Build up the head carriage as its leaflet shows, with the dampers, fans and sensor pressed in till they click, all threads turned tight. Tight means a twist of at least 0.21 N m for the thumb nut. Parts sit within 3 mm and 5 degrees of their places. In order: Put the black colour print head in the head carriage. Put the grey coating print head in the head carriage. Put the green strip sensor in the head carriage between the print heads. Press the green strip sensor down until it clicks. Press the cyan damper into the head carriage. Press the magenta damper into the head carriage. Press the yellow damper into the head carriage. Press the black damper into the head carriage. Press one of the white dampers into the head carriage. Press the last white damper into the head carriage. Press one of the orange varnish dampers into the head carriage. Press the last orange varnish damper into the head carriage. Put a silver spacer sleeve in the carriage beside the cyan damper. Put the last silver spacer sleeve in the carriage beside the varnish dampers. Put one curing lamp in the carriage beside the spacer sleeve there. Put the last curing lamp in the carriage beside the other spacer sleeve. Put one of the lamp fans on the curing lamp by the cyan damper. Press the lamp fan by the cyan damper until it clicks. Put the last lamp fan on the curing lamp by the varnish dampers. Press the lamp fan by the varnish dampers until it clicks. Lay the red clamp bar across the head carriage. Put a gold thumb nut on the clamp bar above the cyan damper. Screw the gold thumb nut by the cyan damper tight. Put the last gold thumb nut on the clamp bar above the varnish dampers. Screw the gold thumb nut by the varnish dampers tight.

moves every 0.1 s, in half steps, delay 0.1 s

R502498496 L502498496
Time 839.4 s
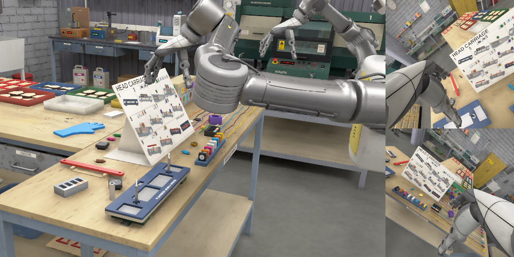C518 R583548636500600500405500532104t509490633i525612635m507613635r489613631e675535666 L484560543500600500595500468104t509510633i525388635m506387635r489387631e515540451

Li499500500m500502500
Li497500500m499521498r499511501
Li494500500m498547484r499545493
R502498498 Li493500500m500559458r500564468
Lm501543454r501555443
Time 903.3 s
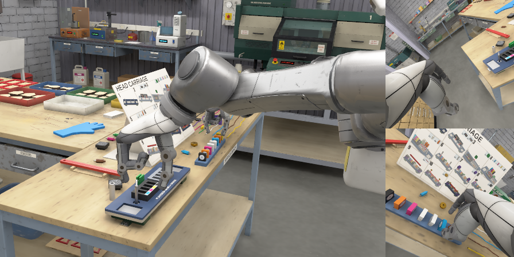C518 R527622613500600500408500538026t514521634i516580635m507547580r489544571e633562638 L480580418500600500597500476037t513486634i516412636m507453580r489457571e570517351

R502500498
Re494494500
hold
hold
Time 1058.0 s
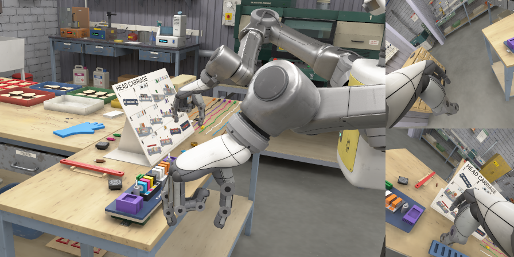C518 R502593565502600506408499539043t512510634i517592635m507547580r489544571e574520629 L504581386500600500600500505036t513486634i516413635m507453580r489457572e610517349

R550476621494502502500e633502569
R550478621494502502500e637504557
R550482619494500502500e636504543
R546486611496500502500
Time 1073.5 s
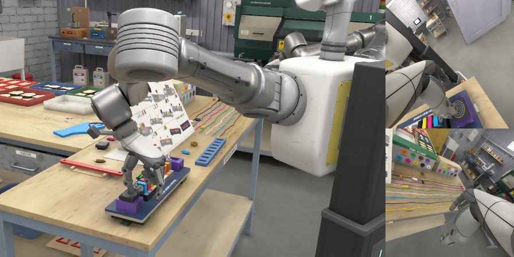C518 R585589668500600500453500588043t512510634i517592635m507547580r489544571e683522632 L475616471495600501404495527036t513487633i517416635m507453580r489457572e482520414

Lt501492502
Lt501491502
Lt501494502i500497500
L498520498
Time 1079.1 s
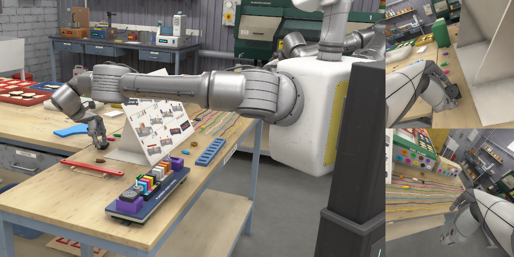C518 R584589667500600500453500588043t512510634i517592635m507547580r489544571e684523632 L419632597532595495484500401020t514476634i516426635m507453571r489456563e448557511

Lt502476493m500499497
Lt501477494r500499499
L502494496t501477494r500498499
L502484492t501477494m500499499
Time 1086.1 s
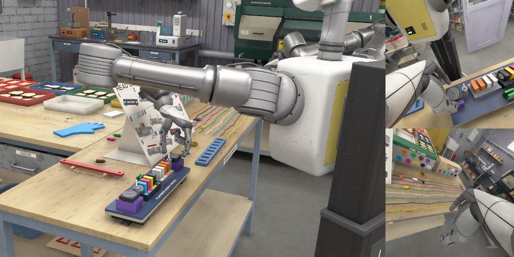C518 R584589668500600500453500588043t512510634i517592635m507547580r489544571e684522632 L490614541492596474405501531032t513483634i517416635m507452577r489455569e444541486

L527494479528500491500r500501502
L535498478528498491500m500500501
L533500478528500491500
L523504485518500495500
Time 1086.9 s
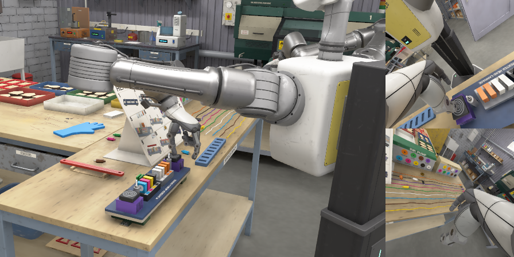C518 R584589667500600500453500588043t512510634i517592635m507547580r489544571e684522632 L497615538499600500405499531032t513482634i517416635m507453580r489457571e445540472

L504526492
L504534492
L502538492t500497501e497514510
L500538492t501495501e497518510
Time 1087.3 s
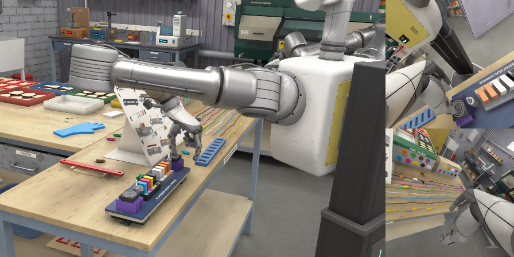C518 R584589667500600500453500588043t512510634i517592635m507547580r489544571e684522632 L498616537496600502405496531036t513486633i517416635m507453580r489457571e445540472

Lt501493501
Lt501492501
Lt501491501
L498532494t501496501i500501500
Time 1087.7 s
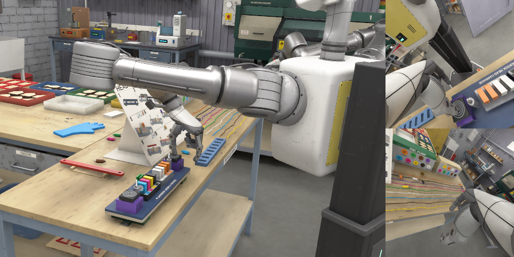C518 R584589667500600500453500588043t512510634i517592635m507547580r489544571e683522632 L499616537494600503405493531036t513486633i517416635m507453580r489457571e445539471

L498516496t501495501i500505500
L498496496t501492501
L492484498t502489501i500505500
L486476497496498492500t500498500
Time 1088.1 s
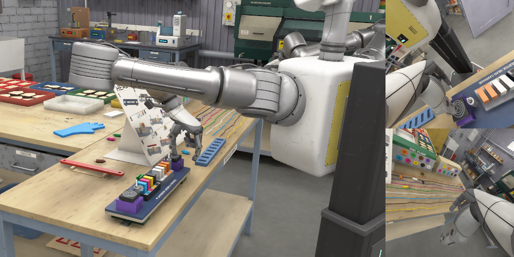C518 R583589668500600500453500588043t512510634i517592635m507547580r489544571e684522632 L498615537497600501405497531030t513482634i517420635m507453580r489457571e445539471

L464474500498488496500t500494499i500510499m500500498r500500498
L440482503498476498500t500501500i500501500m499500500r499500500
L422492506498458498500t501497500m500500501r500500501
L413498507500444498500i499496500r500500501
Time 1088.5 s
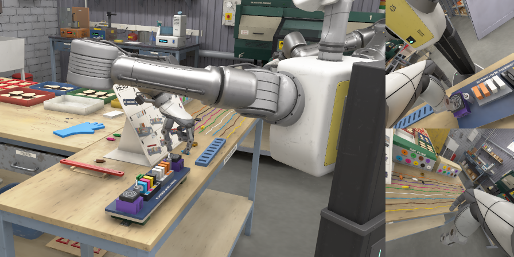C518 R584588667500600500453500588043t512510634i517592635m507547580r489544571e684522632 L489611538500600500402500520022t514478634i517426635m507453579r489457571e447537464

L411502507500438500500e515486449
L412506505500438502500t500499500
L413508507500438502500
L411510507502438502500
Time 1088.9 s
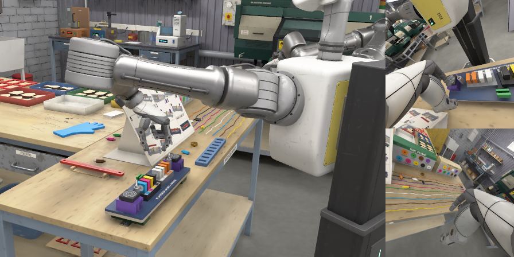C518 R584589667500600500453500588043t512510634i517592635m507547580r489544571e684522632 L470612540501600499403501475022t514476634i516423635m507453581r489457571e450535454

L411510507502438502500
L413512507500438502500
L413516507500436502500
L415518508500436502500
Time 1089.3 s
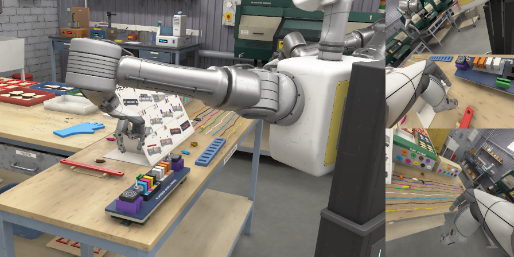C518 R584589667500600500453500588043t512510634i517592635m507547580r489544571e684522632 L451614542501600499424500435022t514476634i516423635m507453581r489457571e452535449

L415520508502438502500e502498494
L417524508502440502500
L419532510502446504500
L425540508500458504500
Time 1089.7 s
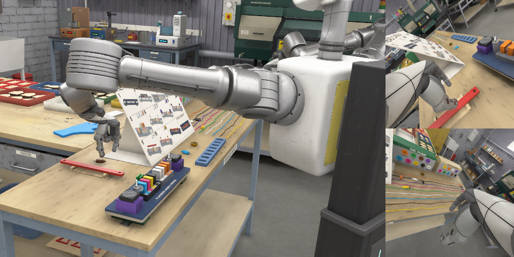C518 R584589667500600500453500588043t512510634i517592635m507547580r489544571e684522632 L433619543501600500459500409022t514476634i516423635m507453581r489457571e452536448

L448542505500476502500
L474536505
L492524502
hold
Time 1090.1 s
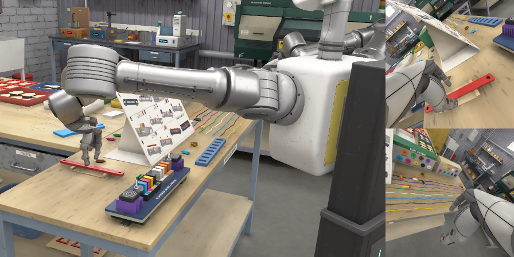C518 R583589667500600500453500588043t512510634i517592635m507547580r489544571e684522632 L423628544501600500474500404022t514476634i516423635m507453581r489457571e450540451

hold
hold
hold
hold
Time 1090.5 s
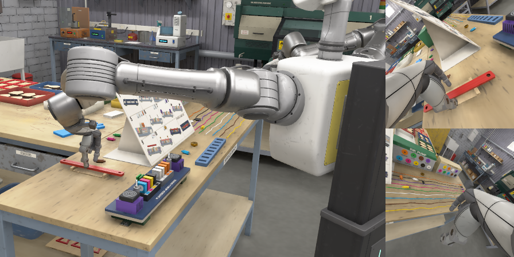C518 R584589667500600500453500588043t512510634i517592635m507547580r489544571e684522632 L423628544500600500473500404022t514476634i516423635m507453581r489457571e450540451

L502498502
hold
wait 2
L502508498t500497500i500502500
L502518498t501495500i500504500
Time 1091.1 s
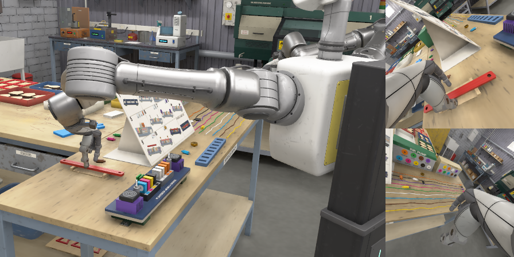C518 R584589667500600500453500588043t512510634i517592635m507547580r489544571e684522632 L423628545500600500473500404022t514476634i516423635m507453581r489457571e450540452

L500522498
L500518498t501496500i500504500
L502510498t500496500i500504500
L502502498i500504500
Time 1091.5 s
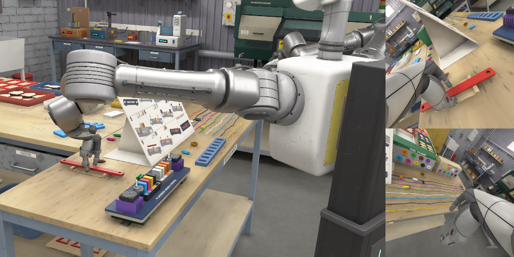C518 R583589667500600500453500588043t512510634i517592635m507547580r489544571e684522632 L423632545500600500473500404015t515471634i516427635m507453581r489457571e449542452

Lt500496500i500504500
Lt500497500i500504500
Lt500497500i500504500
Lt501496500i501504500
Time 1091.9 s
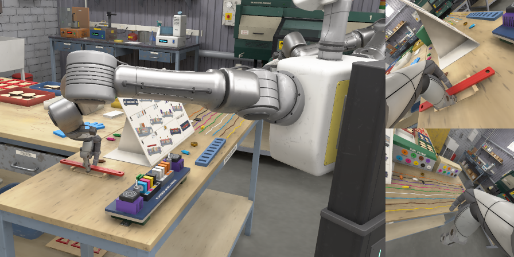C518 R584589667500600500453500588043t512510634i517592635m507547580r489544571e684522632 L423633545500600500473500404009t516467634i516431635m507453581r489457571e449542452

Lt500500499i500501500
Lt501489497i502511497m500500498r500500498
Lt502478492i503522491m500500496r500500497
Lt503470488i505529487r500500497
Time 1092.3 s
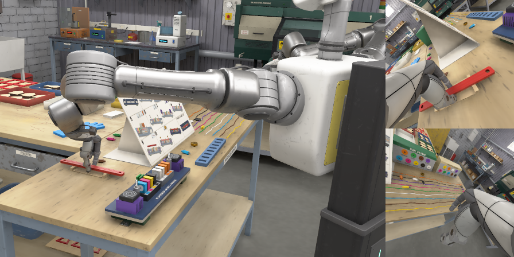C518 R584589667500600500453500588043t512510634i517592635m507547580r489544571e684522632 L423633545500600500473500404006t516465634i517434635m507453579r489457570e449542452

Lt503471488m500500497r500500497
Lt503471488m500500497r500500497
L502494498t503471488m500500497r500500497
L504484496t503472488m500500497r500500497
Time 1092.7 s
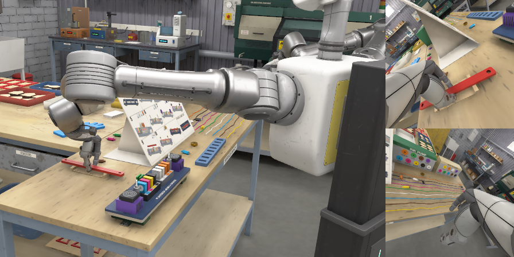C518 R583589667500600500453500588043t512510634i517592635m507547580r489544571e684522632 L423632545500600500473500404004t516464633i519434635m507452575r489456566e449542452

L510472495t503472488m500500497r500499497
L525464485500508500500t503472488m500500497r500499497
L541458474500520500500t503472488m500500497r500499497
L554458463500540500500t503472489m500500497e513476479
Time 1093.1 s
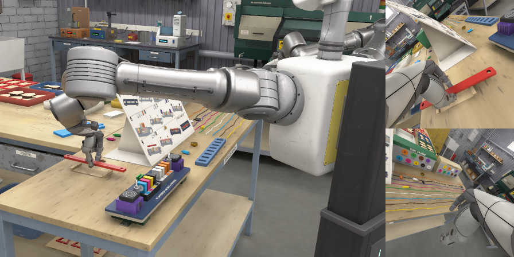C518 R583589667500600500453500588043t512510634i517592635m507547580r489544571e684522632 L428626542500600500467500406004t516464633i519434635m507452571r489455562e451538448

L560460459500556500500t503472489m500500497r500499498
L564460457500564498500t504472488m500499498
L568462456500566498500t504472488r500498499
L571464454498566498500t504472488m500499499
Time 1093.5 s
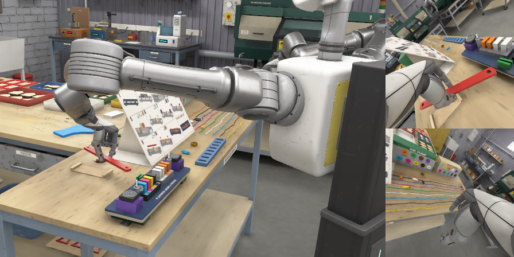C518 R583589667500600500453500588043t512510634i517592635m507547580r489544571e684522632 L440618533499600501431500428005t516464633i519434635m507452568r489454560e454534444

L571468452498566498500t504472488
L571468452498566498500t504472488
L571470454498568498500t504472488
L573470454498568498500t504472488
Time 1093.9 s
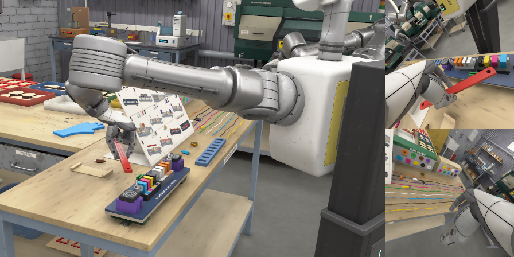C518 R584589667500600500453500588043t512510634i517592635m507547580r489544571e684522632 L455612523499600501406499467005t516464633i519434635m507451568r489453560e456532441

L573474452498566498500
L573476452498564498500
L571480454498562498500e502486500
L564488455498546500500
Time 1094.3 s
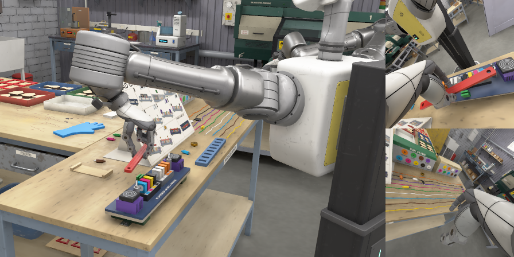C518 R584589667500600500453500588043t512510634i517592635m507547580r489544571e684522632 L469607514499600500401499512005t516464633i519434635m507451568r489453560e457530440

L556496461500530500500
L537506474500514498500
L519512487
L506510494
